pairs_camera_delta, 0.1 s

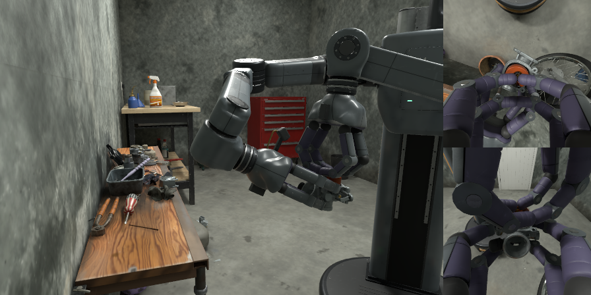R 219 101 644, 89 40 22, 19 10 -98, 53, tips 22 -36 176, 22 36 175, -22 11 174, -22 -16 173. L 227 64 631, -11 98 15, 59 19 -78, 1, tips 22 10 156, 22 -10 156, -22 -6 154, -22 7 154. Camera 337, 0 -98 -18

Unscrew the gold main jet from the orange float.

R: position x=+0 y=-1 z=+0 rotation rx=+0.0 ry=+0.0 rz=-0.3 grip=-15 thumb thumb_x=-1 thumb_y=+25 thumb_z=-8 index index_x=+2 index_y=-32 index_z=-12 middle middle_x=+2 middle_y=-14 middle_z=-6 ring ring_x=+1 ring_y=+8 ring_z=-2 | L: position x=+8 y=+2 z=-6 rotation rx=+2.7 ry=-25.8 rz=-3.8 grip=-1 thumb thumb_x=+0 thumb_y=-14 thumb_z=-9 index index_x=+0 index_y=+23 index_z=-16 middle middle_x=+0 middle_y=+18 middle_z=-12 ring ring_x=+0 ring_y=-19 ring_z=-12
